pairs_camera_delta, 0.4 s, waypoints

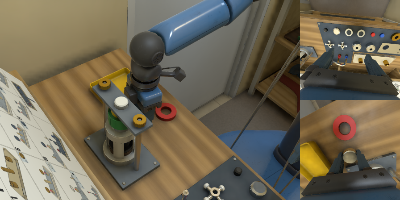R -21 43 883, -7 67 74, 47 67 -57, 40. L 303 140 604, -29 75 59, 54 64 -55, 94. Base. Camera 703, 6 -68 -73

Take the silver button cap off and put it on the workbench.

R: position x=+0 y=+7 z=+6 rotation rx=-0.1 ry=-0.1 rz=+0.1 grip=+20 | L: position x=+0 y=+0 z=+0 | base forward=+0 left=+0 turn_left=+0.0
